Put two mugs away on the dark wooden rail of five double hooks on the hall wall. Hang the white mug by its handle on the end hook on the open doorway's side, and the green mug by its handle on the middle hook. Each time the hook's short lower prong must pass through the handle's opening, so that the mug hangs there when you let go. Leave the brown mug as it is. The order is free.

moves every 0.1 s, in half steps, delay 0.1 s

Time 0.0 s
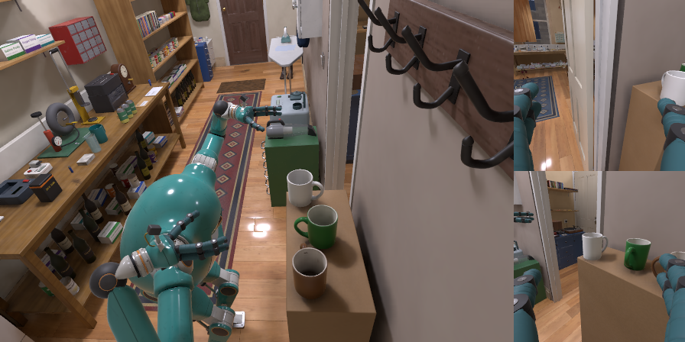C537 R456636374581507559559491420126t500425646i512574647m488574647e435693305 L498636511587506452451503413126t500575645i512426647m488426647e426688584

hold
R498494501 L498492501
R496478500499500498500e508476503 L496476500499500498500e512486498
R493460499e513458507 L494458501e517474498
R496448500501500497500e511448508 L494446501501500497500e511458499
R498448501e504450507 L496448502e508454498
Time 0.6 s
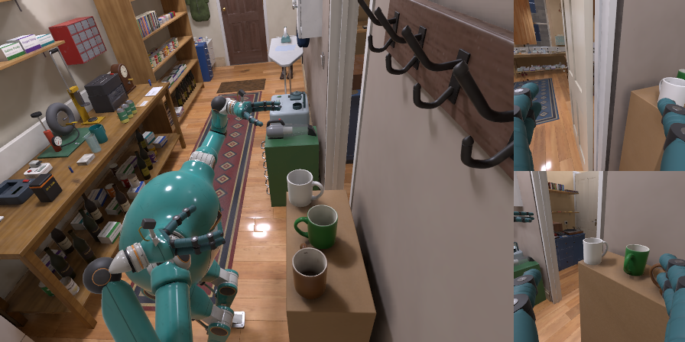C537 R455629374581506559559490420126t500425646i512574647m488574647e436687305 L497629511587505452451504413126t500575645i512426647m488426647e428684584

R498452501e501454506 L498452501e504454498
R500462500e500464509 L502462499e497462499
R506476499499500503500e502480512 L506478499e495472498
R511488499e506494515 L509492500499500503500e494484497
R511500499499500503500e506504511 L509506500500500504500e499496498
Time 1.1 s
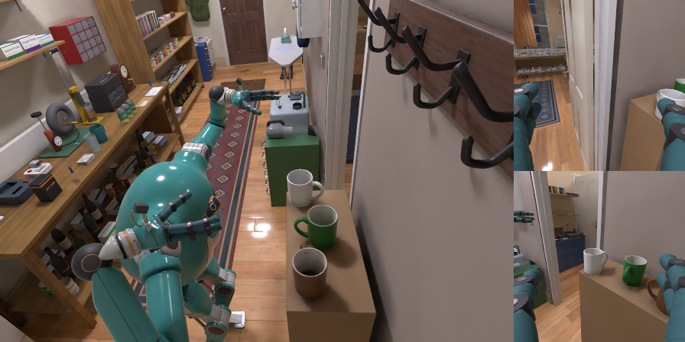C537 R455619374580506559559490420126t500425646i512574647m488574647e437677308 L497618511587505452451504413126t500575645i512426647m488426647e428673584

hold
hold
hold
E500643
L500498500
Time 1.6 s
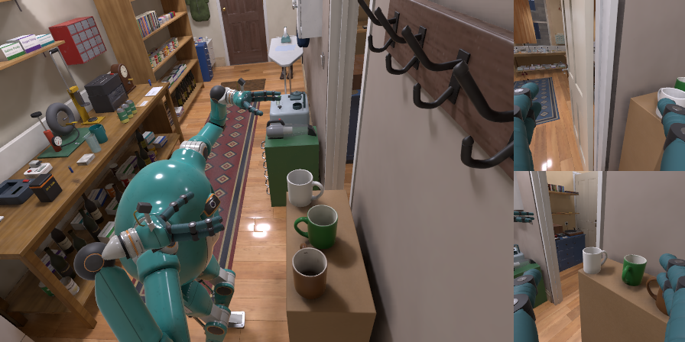C537 R456619374580507559560491420126t500425646i512574647m488574647e438677309 L498620511587506452451503413126t500575645i512426647m488426647e428673584

hold
hold
hold
hold
R502500499501500502500t500501500i500499500m500499500
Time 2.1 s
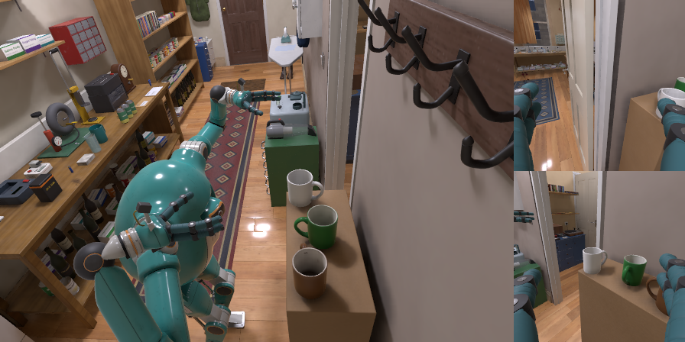C537 R456619374580507559560491420126t500425646i512574647m488574647e438677309 L498620511587506452451503413126t500575645i512426647m488426647e428673584

R518506495500498509500t500509500i500491500m500491500
R538512491499494519500t500512500i500488500m500488500
R556516491497490529500t500511500i500489500m500489500
R568518496497488533500t500501500i500499500m500499500
R576520517493492533500t500512502i500492502m500492502
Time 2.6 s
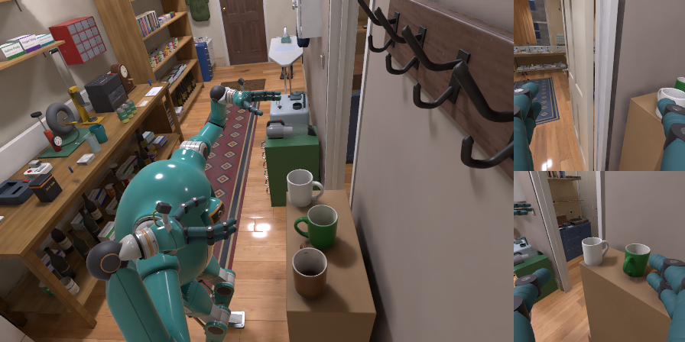C537 R465623373574521563565500424107t500437646i512561647m488561647e438678309 L498620511587506452451503413126t500575645i512426647m488426647e428673584

R579520543490498532500t500500499i500498499m500498499
R569516568488508524500t500501499i500498499m500498499
R557514583488514515500t500502500i500498500m500498500
R535510572491512509500t500519501i500487501m500487501
R519504553496510505500t500499500i500501500m500501500
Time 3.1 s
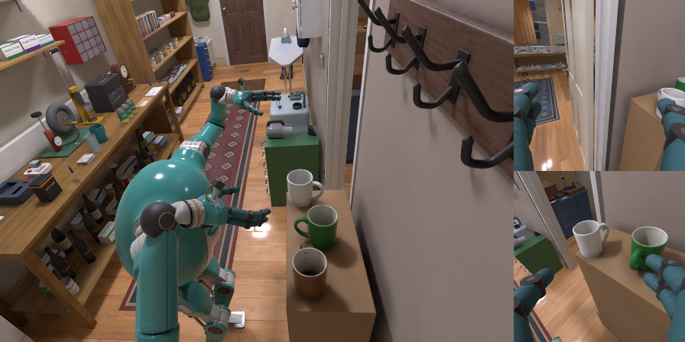C537 R483629387569545557561508421099t500441646i512558647m488558647e434662306 L498620511587506452451503413126t500575645i512426647m488426647e428673584

R513502543496508500500i500504499m500504499
R512502541496508500500e470424507
R511502542496508500500e471420513
R510502537496508502500t500499499e486434512
R509500531498506501500e515456515
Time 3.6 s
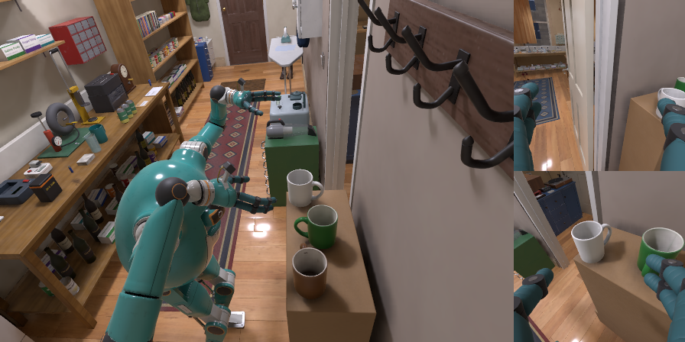C537 R487630398572549549554505416103t500439646i512559647m488559647e426640307 L498619511587506452451503413126t500575645i512426647m488426647e428673584

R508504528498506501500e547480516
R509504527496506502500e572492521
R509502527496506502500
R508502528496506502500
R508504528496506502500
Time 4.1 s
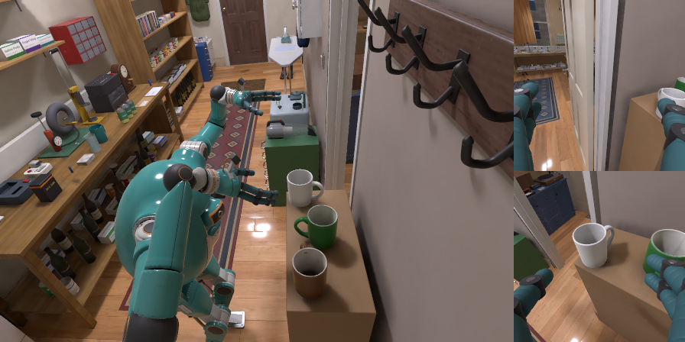C537 R490631406573552544549504413103t500439645i512559647m488559647e439634312 L498620511587506452451503413126t500575645i512426647m488426647e428673584

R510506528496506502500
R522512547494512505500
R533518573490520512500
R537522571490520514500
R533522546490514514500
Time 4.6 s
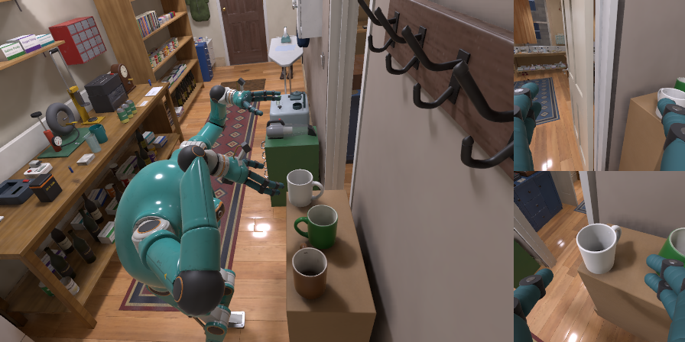C537 R496635419574559532539502408103t500439645i512559647m488559647e460627328 L498620511587506452451503413126t500575645i512426647m488426647e428673584

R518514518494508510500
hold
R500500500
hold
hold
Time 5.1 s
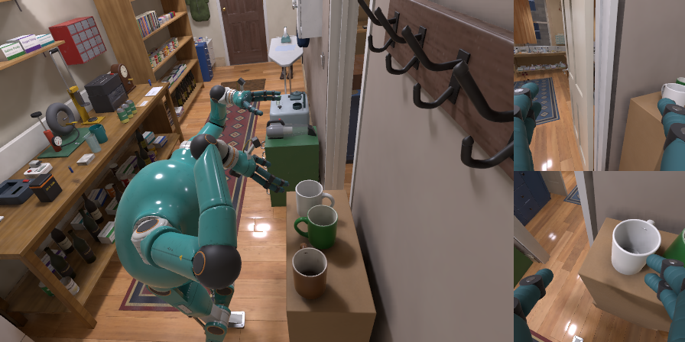C537 R499637423572564526534500406103t500439645i512559647m488559647e468623338 L498620511587506452451503413126t500575645i512426647m488426647e428673584

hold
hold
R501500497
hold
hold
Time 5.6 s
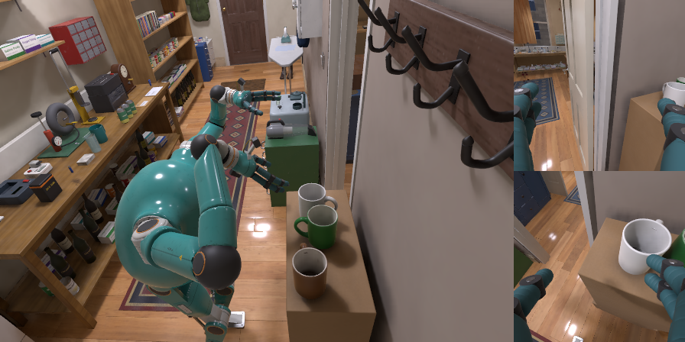C537 R499637423572564526534500406103t500439645i512559647m488559647e468624338 L498620511587506452451503413126t500575645i512426647m488426647e428673584

R501500502500510500500
R505498504500520500500
R507496510500528500500e509462538
R511496512500532500500e499450546 Le498502501
R510496515500534500500e494442548
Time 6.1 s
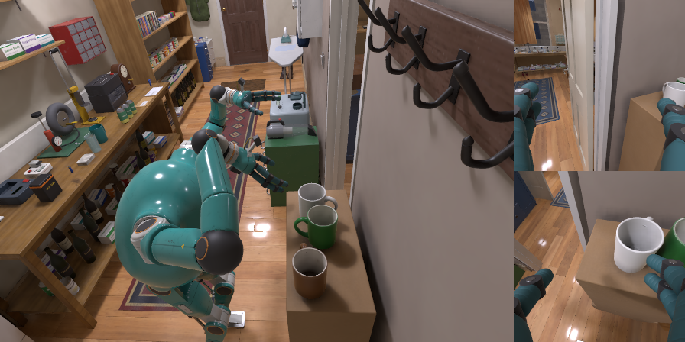C537 R501637424575564514518500402103t500439645i512559647m488559647e470619343 L498619511587506452451503413126t500575645i512426647m488426647e428673584

R512496514500536500500e495446555
R513492516499536498500e494448557
R513494516500536500500e491452561
R513494516500536500500e490456564
R514490518500536500500e488458563
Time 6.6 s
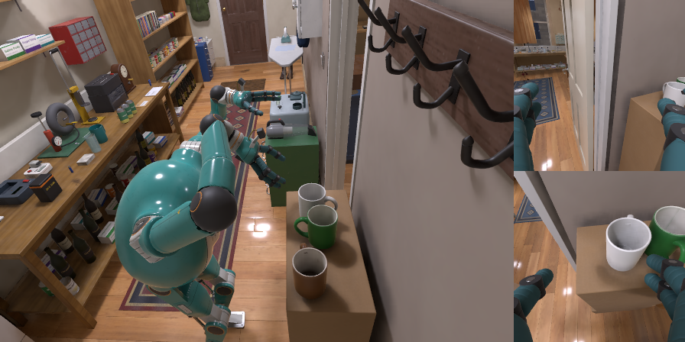C537 R504635427576565489485500401103t500439645i512559647m488559647e468605358 L498620511587506452451503413126t500575645i512426647m488426647e428673584

R513492516500536500500e485460566
R515496515500536500500e485466562
R515496515500534500500e483470563
R515500512500534500500e485476562
R515500508500536500500e492486558
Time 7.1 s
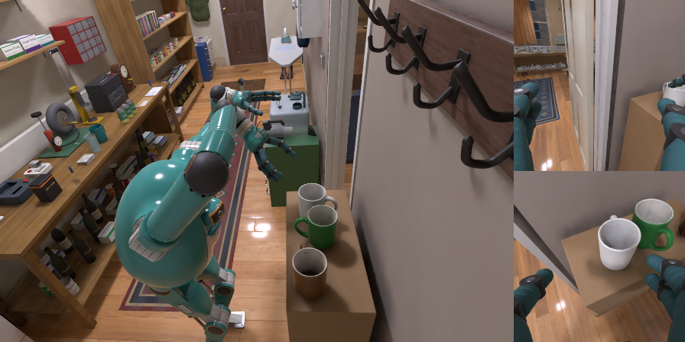C537 R508634430567565464453500412103t500439645i512559647m488559647e464595375 L498620511587506452451503413126t500575645i512426647m488426647e428673584

R516500505500536500500e493490556
R517506502500534500500e495494555
R516506501500534500500e498500548
R516510496500534500500e499502546
R514512493500532500500e496502540
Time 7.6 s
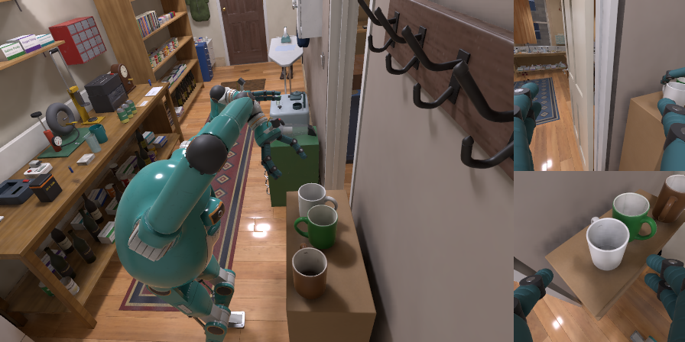C537 R512635430551565443426500433103t500439645i512559647m488559647e462593390 L498620511587506452451503413126t500575645i512426647m488426647e428673584

R511510492500526500500e500504530
R509510491500520500500
R506506495
hold
R500500500500500500500
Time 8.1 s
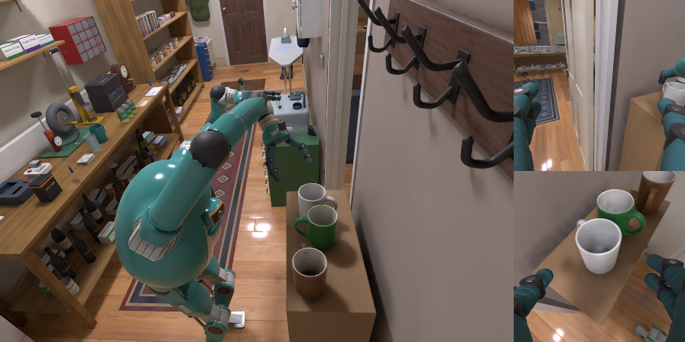C537 R515637428540565435415500448103t500439645i512559647m488559647e463594397 L498620511587506452451503413126t500575645i512426647m488426647e428673584

hold
R501502497t500505500i500496500m500496500
R511514483t500509501i500494501m500494501
R522526468499500498500t500504500i500497500m500497500
R530536457t500508501i500493501m500493501
R533542451t500517500i500487500m500487500
R532544449t500501500i500496500m500496500
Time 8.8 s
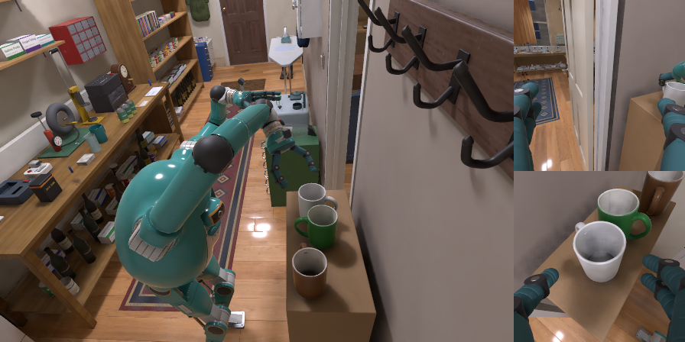C537 R519642422541564435415500447091t500446646i512554647m488554647e465596392 L498620511587506452451503413126t500575645i512426647m488426647e428673584

R531542452t500497499i500497499m500497499
R525534462t500495499i500496499m500496499
R519526472t500500499i500496499m500496499
R509514486t500504500i500501500m500499500
Rt500506500m500501500
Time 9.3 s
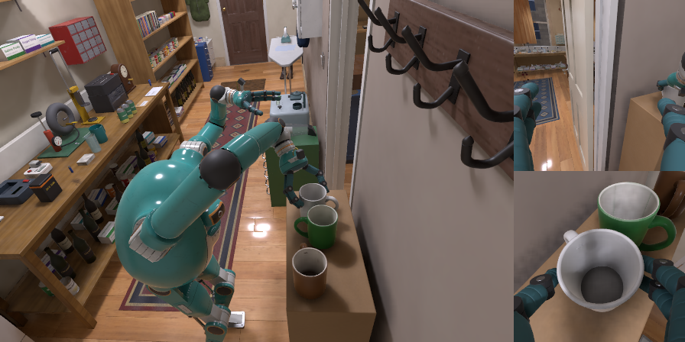C537 R526652411541564435415500447079t500450645i512546646m488545646e470600384 L498620511587506452451503413126t500575645i512426647m488426647e428673584

hold
R500500500t500499500
Rt500510500i500489500m500490500
Rt500523497i500479498m500480498
R500500500t500533493i500473496m500473496
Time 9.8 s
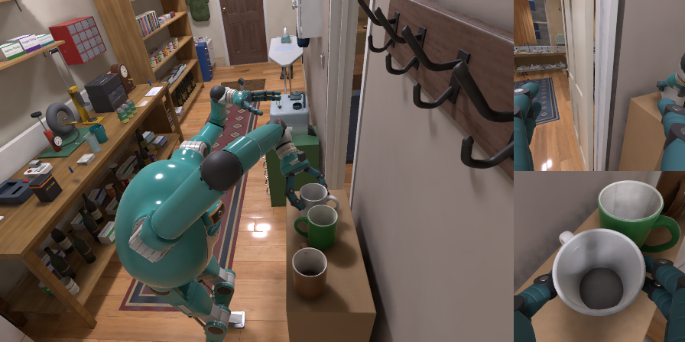C537 R526653410541564435415500447073t500455646i512545647m488545646e470600383 L498620511587506452451503413126t500575645i512426647m488426647e428673584

Ri500478497
Rt500534492i500474496m500471495
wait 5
R499500503
hold
hold
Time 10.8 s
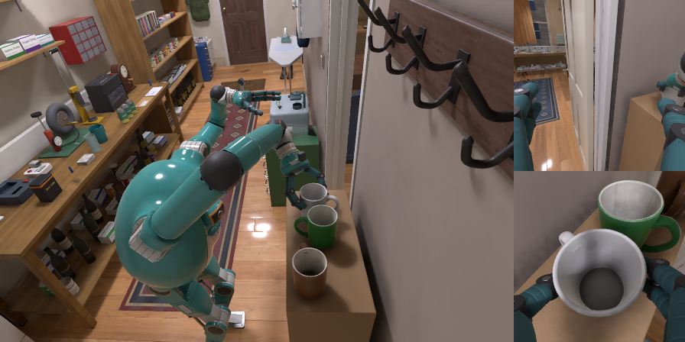C537 R526653410540564435415500447070t500456645i512543646m488544646e470600383 L498620511587506452451503413126t500575645i512426647m488426647e428673584

hold
R500478500
R497454499
R492430497503498496500
R489418497505496493500
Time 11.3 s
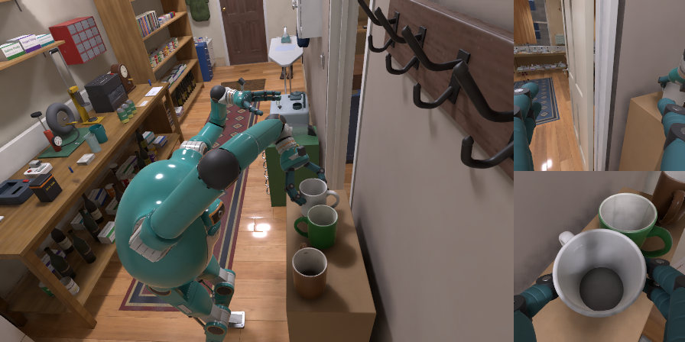C537 R526647410541564435415500447070t500456645i512543646m488544646e469599383 L498620511587506452451503413126t500575645i512426647m488426647e428673584

R487414493513490486500e456464464
R487416489521484480500e450464443
R484418486524480476500e449472432
R483422484524480476500e452482430
R485424483522482477500e455490431
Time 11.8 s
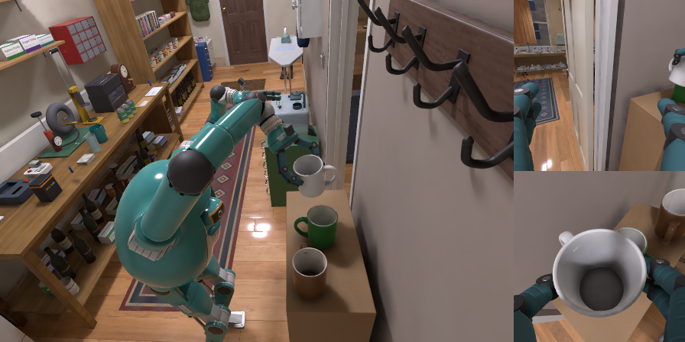C537 R523625408558566453425523438070t500456645i512543646m488544646e457590371 L498620511587506451451503413126t500575645i512426647m488426647e428673584

R485424485522482477500e464502431
R485428483524482476500e475514430
R484430479524480476500e481524429
R484432479524480476500e483526432
R487436480524482476500e488530438
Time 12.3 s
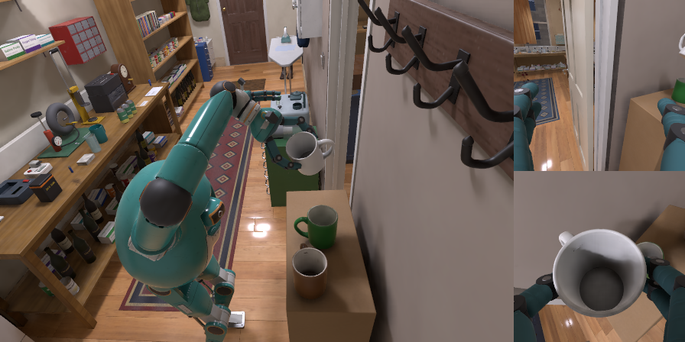C537 R519605404578558479444551435070t500457645i512543646m488544646e448592352 L498620511587506451451503413126t500575645i512426647m488426647e428673584

R488436481524482476500e487530446
R492442480523482479500
R492442480524480476500
R493442481524480476500
R494446480524482476500
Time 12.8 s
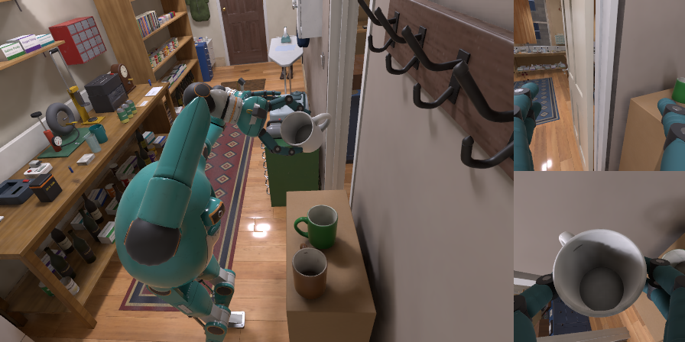C537 R517588399591542506469575441070t500457645i512543646m488544646e444600337 L498620511587506452451503413126t500575645i512426647m488426647e428673584

R500448482524482476500
R503452485524480476500
R507452483524480476500 L500500500
R510454484524480476500
R514456488524482476500
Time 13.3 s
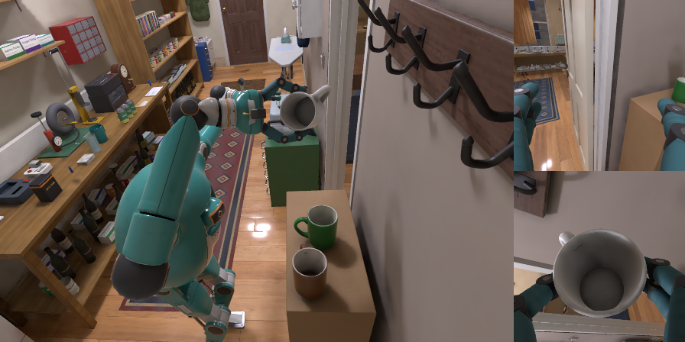C537 R518574395594518529496590457070t500457645i512543646m488544646e439608326 L498620511587506452451503413126t500575645i512426647m488426647e428673584

R518462491523482479500
R519466493521484480500
R517472493519488484500
R513480495513490486500
R508488498507494492500
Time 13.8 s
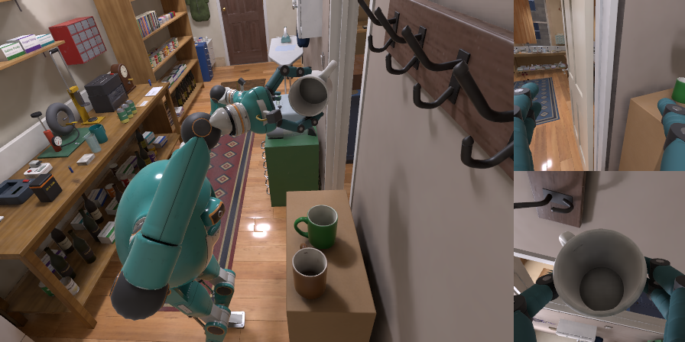C537 R522564394590495544517595475070t500457645i512543646m488544646e438615321 L498620511587506452451503413126t500575645i512426647m488426647e428673584

hold
hold
hold
hold
R507484501e502488508
R514466502
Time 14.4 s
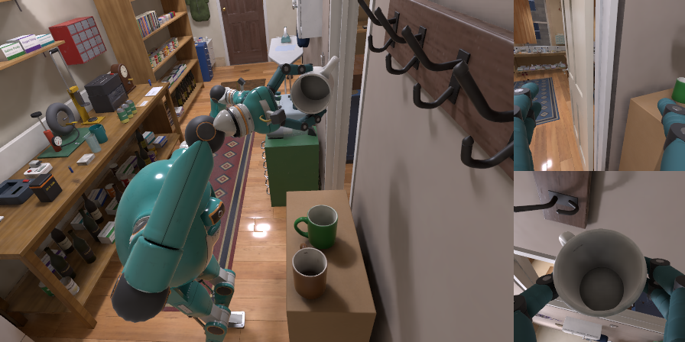C537 R523563394589492546520595477070t500457645i512543646m488544646e438616320 L498620511587506452451503413126t500575645i512426647m488426647e428673584

R523458501
R531462499
R534464496500500500500
R532470497
R529478499500500500500
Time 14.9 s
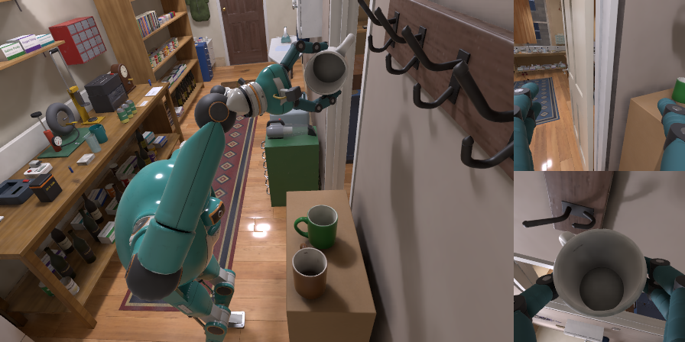C537 R531553393589493546520595477070t500457645i512543646m488544646e444611327 L498620511587506452451503413126t500575645i512426647m488426647e428673584

R526484498
R526492498
R525498496
R521502498
R515502499
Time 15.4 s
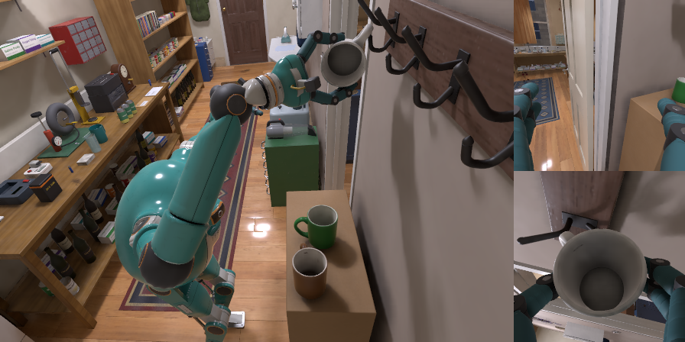C537 R538551393589493546519595476070t500457645i512543646m488544646e449609331 L498620511587506452451503413126t500575645i512426647m488426647e428673584

R515506499
R514508497499498498500
R516512496495496496500
R517514493493494490500
R516514492491492487500
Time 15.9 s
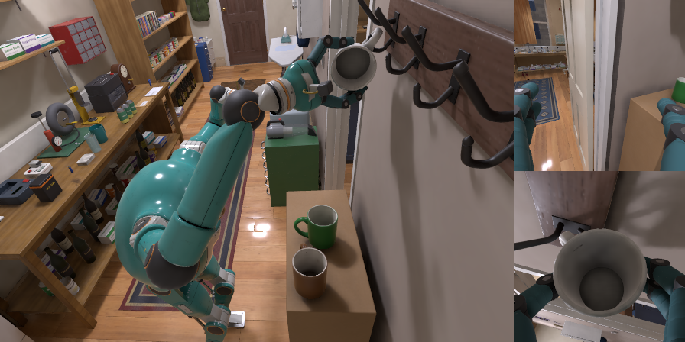C537 R543553392588492548522594474070t500457645i512543646m488544646e451611331 L498620511587506452451503413126t500575645i512426647m488426647e428673584

R515514490490492485500
R515514490487490484500
R515514490485488481500
R515514490485488481500
R515514490485488481500
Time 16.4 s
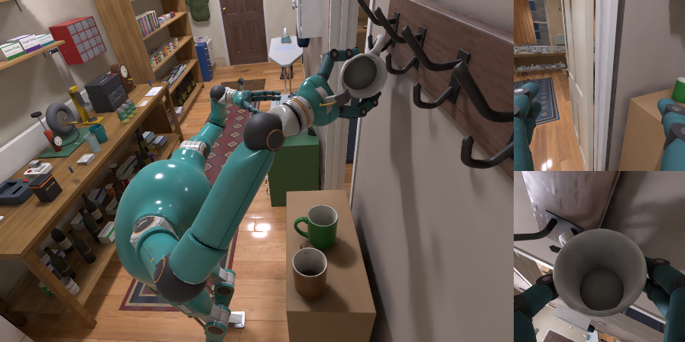C537 R547558390581486557539586466070t500457645i512543647m488544646e454617328 L498620511587506452451503413126t500575645i512426647m488426647e428673584

R511512492486488482500
R510510493487490484500
R507508496493494490500
hold
hold
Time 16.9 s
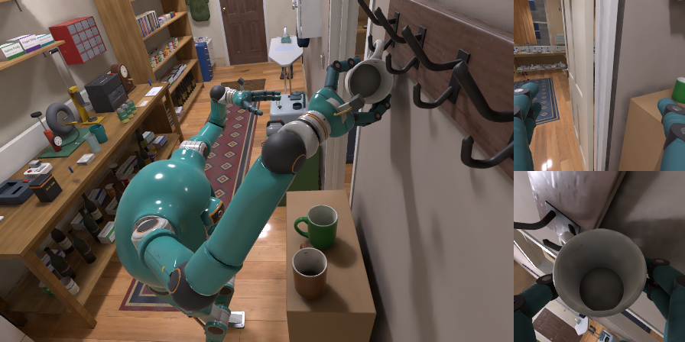C537 R549560388574482565552576462070t500457645i512543647m488544646e459624328 L498620511587506452451503413126t500575645i512426647m488426647e428673584

hold
Rt500517498i500487499m500485499
Rt500501500i500500501m500500501
Rt500499500i500501500m500501500
Rt500497500i500502500m500502500
Rt500496500i500503500m500503500
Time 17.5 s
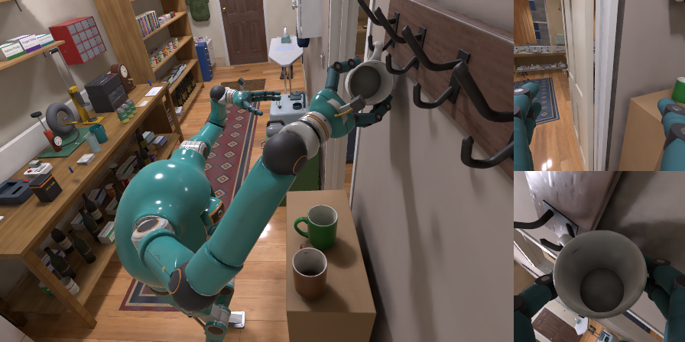C537 R549560388574482565552576462074t500455645i512545647m488546647e459624328 L498620511587506452451503413126t500575645i512426647m488426647e428673584

Rt500492500i500508500m500507500
Rm500508500
Rm500504499
hold
Rm500499500
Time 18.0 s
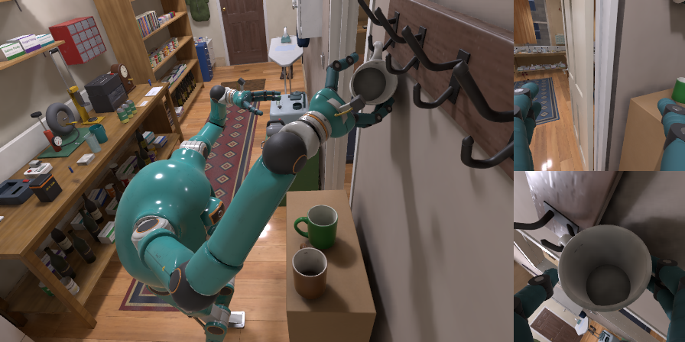C537 R549560388574482565552577462089t500447645i512553647m488554646e459624328 L498620511587506452451503413126t500575645i512426647m488426647e428673584

R493502495t500493500i500507499m500506500
R480504483t500490500i500509499m500508500
R464508469i500508500e464508469
R451510458m500504500e450512461
R449512454e451514462
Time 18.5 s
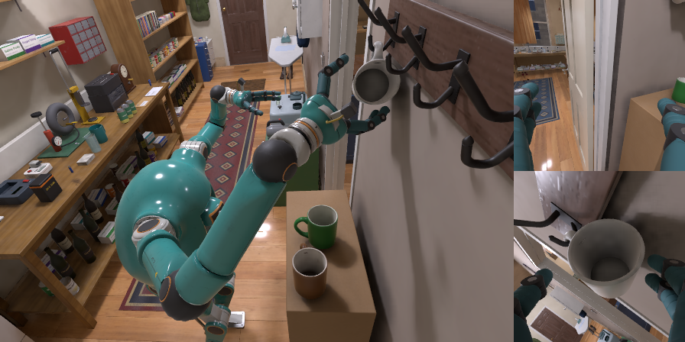C537 R544562384574482565552577462106t500438645i512561646m488560646e455625324 L498620511587506452451503413126t500575645i512426647m488426647e428673584

R455510461e454516468
R468508474e469506480
R486504490
hold
hold
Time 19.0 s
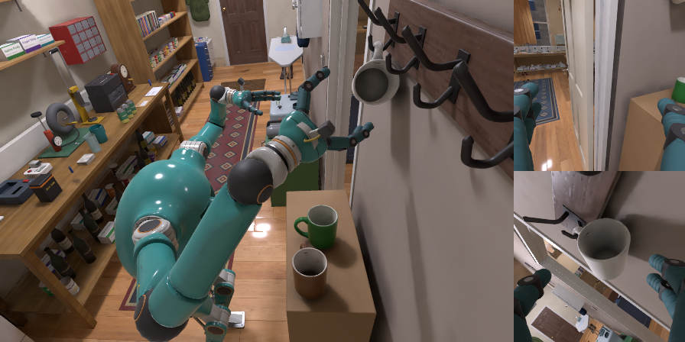C537 R535564376574482565552577462108t500437645i512562647m488562646e445628317 L498620511587506452451503413126t500575645i512426647m488426647e428673584

R500498500
hold
R498502501497500499500t500502500i500498500m500498500
R496516500489498501500t500506501m500496501
R490530498479496504500t500502500i500498500m500498500
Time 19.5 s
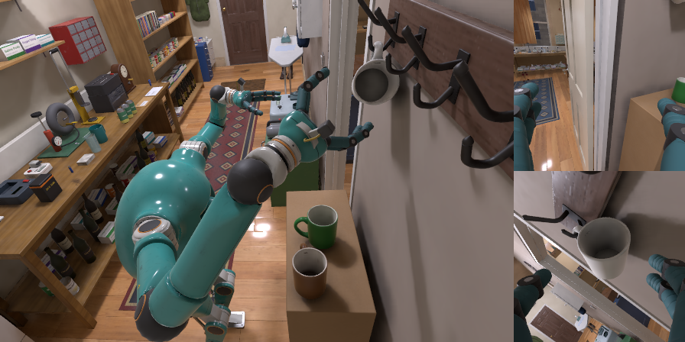C537 R535564376574483565552576461106t500438645i512561647m488561646e445628317 L498620511587506452451503413126t500575645i512426647m488426647e428673584

R483546498471496506500t500504501i500498501m500497501
R477560499465494507500t500499500i500499500m500501500
R473570500463494508500m500501500
R471576501463494506500
R468580499463494506500
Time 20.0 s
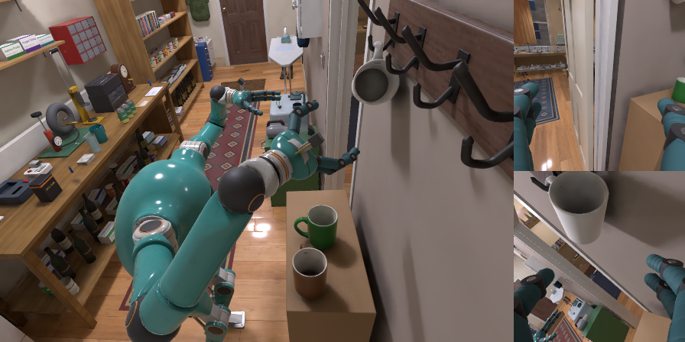C537 R529580376571507570550565442102t500440646i512559647m488559647e441629315 L498620511587506452451503413126t500575645i512426647m488426647e428673584

R466584500462494509500
R466584500462494509500
R469584501463494508500
R470582502463494508500
R472582503462494509500
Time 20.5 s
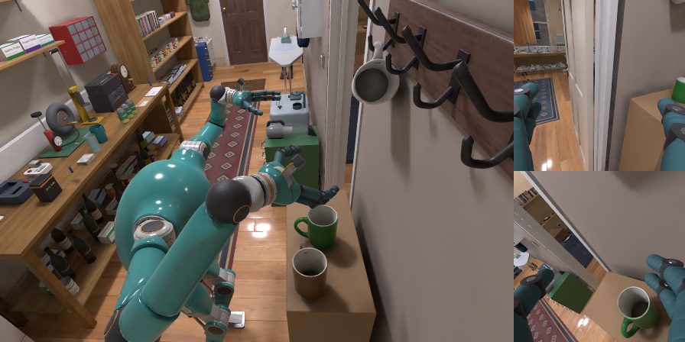C537 R520604376566536566550544426103t500440646i512559647m488560647e432631311 L498620511587506452451503413126t500575645i512426647m488426647e428673584

R475580504462494509500
R479576504462494509500e491494500
R485570506462494509500
R490562507463496508500
R497556508463496508500
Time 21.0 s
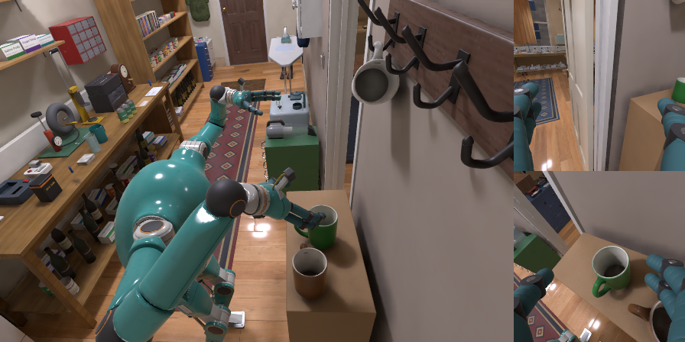C537 R514625377559562552552520417103t500440646i512559647m488560647e429631310 L498619511587506452451503413126t500575645i512426647m488426647e428673584

R501546511465494507500
R506534511471494506500
R506520508478496505500
R505510504
R503504501496500500500
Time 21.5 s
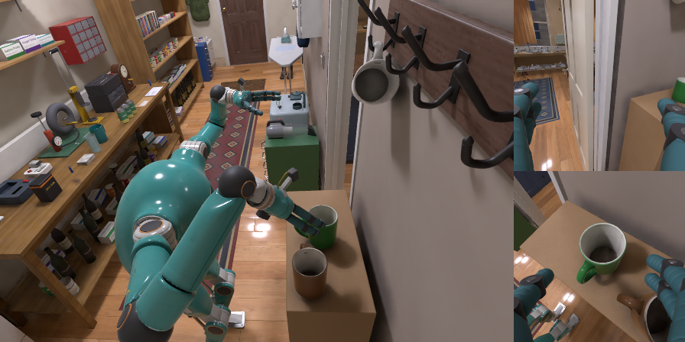C537 R515635378554576536555500417103t500440646i512560647m488560647e437630313 L498620511587506452451503413126t500575645i512426647m488426647e428673584

R500500500
hold
R503502501t500504500i500496500m500496500
R513518507501500502500i500497500m500497500
R525534514t500515501i500489501m500489501
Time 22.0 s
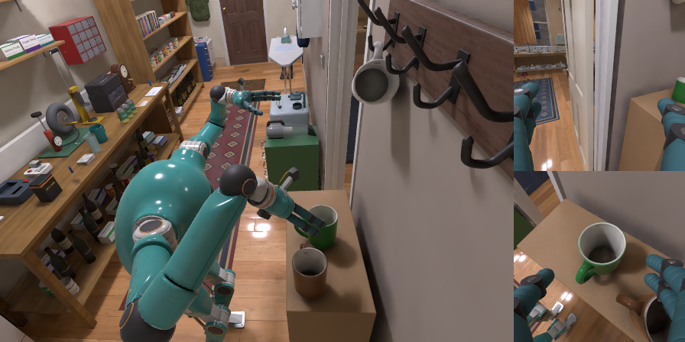C537 R515636379554577535555499416099t500441646i512558647m488558647e438630314 L498620511587506452451503413126t500575645i512426647m488426647e428673584

R535546520t500502500i500498500m500498500
R541554522t500510501i500490501m500491501
R541554522502500499500t500495499i500499499m500499499
R538552521t500499499i500497499m500497499
R530542518t500499499i500497499m500497499
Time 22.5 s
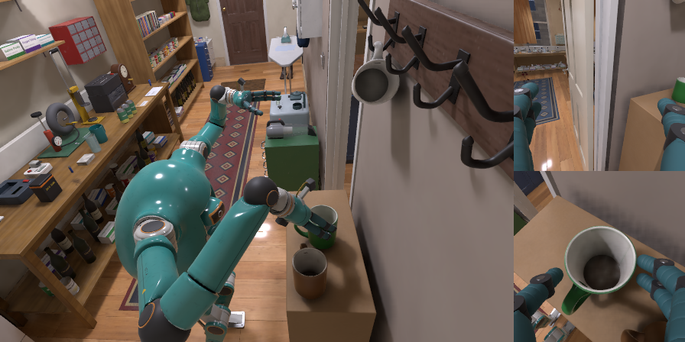C537 R525649384553577536555500417084t500449646i512549647m488550647e445634315 L498620511587506452451503413126t500575645i512426647m488426647e428673584

R522532516t500504500i500495500m500495500
R512518510500502500500t500505500i500495500m500495500
Rt500505500i500495500m500495500
Ri500495500m500499500
Rt500503500i500495500m500501500
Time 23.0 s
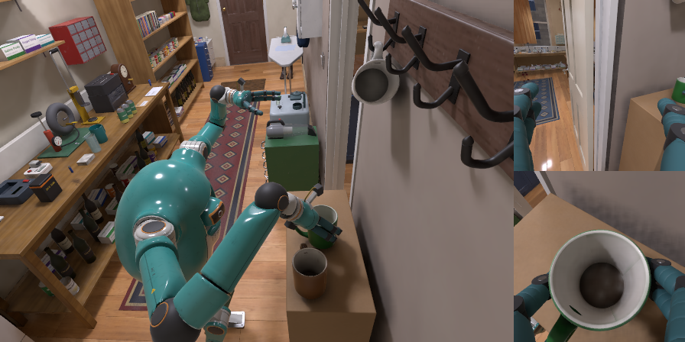C537 R529655387554577535555500416075t500453646i512544646m488546646e449636316 L498620511587506452451503413126t500575645i512426647m488426647e428673584

Ri500499500m500501500
Rt500503500
Rt500506500i500494500m500494500
Rt500518498i500484498m500484499
Rt500530494i500474496m500475497
Rt500532493i500473495m500474497
R500496500t500534492i500472495m500473496
R500488500500508500500i500472494
R500478500500520500500m500473495e504482507
